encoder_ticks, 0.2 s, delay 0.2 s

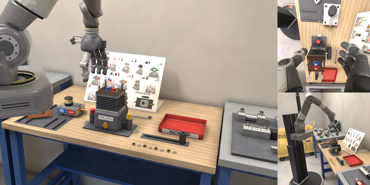R joints 10 33 62 120 -55 58 14, 395 305 1016, 1 1 -100, 69 72 2, 105, tips 0 -66 176, 30 63 178, 0 63 178, -30 63 178. Torso joints 822. Base. Camera 46 -879 1354, 42 85 -33, 90 -43 4
2156,2424,2755,3416,1423,2703,2211,105,0,-66,176,30,63,178,0,63,178,-30,63,178,822,0,0,2048

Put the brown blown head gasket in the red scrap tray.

2341,2368,2835,3409,1479,2762,2027,106,0,-66,176,30,63,178,0,63,178,-30,63,178,821,0,0,2048
